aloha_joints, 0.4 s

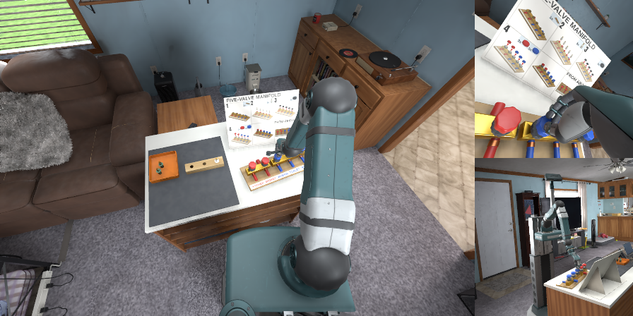R joints 6 52 114 -23 0, 586 -42 924, 0 0 -100, 99 -11 0, 5, tips 16 40 122, 24 60 124, 6 60 124. Torso joints 801. Base. Head 0 56. Camera 11 173 1744, 56 0 -83, 0 -100 0
[0.109, 0.912, 1.983, -0.401, 0.002, 0.06, 0.016, 0.040, 0.122, 0.024, 0.060, 0.124, 0.006, 0.060, 0.124, 0.801, 0.000, 0.000, 0.000, -0.001, 0.980]

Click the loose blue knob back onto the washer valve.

[0.110, 0.962, 1.950, -0.416, 0.001, 0.00, 0.016, 0.045, 0.121, 0.023, 0.056, 0.124, 0.006, 0.056, 0.123, 0.800, 0.000, 0.000, 0.000, -0.004, 0.980]
